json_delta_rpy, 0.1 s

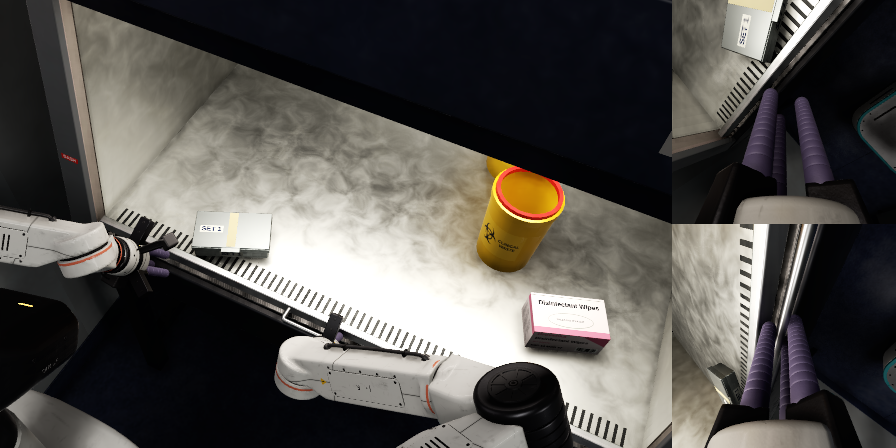R 562 -129 11, 61 0 -79, -39 -87 -31, 18. L 520 240 104, 53 -8 -85, -52 -81 -25, 26. Camera 2 -320 1219, 55 21 -81, 43 -90 6

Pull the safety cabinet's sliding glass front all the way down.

{"right": {"position": {"x": 0.3, "y": -0.1, "z": -0.3}, "grip": 0.25}}
